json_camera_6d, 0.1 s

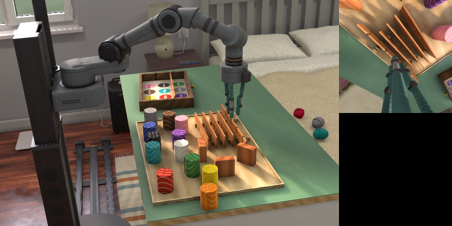R 243 -3 1718, 5 90 44, -99 11 -13, 25. Base. Camera 861, -5 -90 -44
{"arm": {"position": [0.243, -0.003, 1.718], "rotation": [0.166, 0.427, -0.889, -0.985, 0.114, -0.129], "gripper": 0.025}, "base": [0.000, 0.000, 0.000]}

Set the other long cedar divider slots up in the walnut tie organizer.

{"arm": {"position": [0.244, 0.016, 1.726], "rotation": [0.166, 0.424, -0.890, -0.985, 0.121, -0.126], "gripper": 0.025}, "base": [0.000, 0.000, 0.000]}
